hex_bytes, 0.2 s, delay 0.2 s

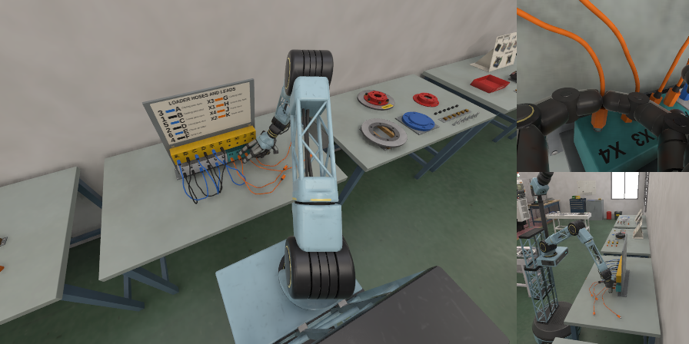R -15 863 804, -49 86 -11, -75 -49 -44, 0, tips 0 -13 160, 30 94 176, 0 9 162, -30 94 177. Base. Camera 915, 0 78 62, 100 0 0

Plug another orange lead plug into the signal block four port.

7EB8147FA90D7087D6FFF8008267DC8008008008007CB7BF800800800800800800
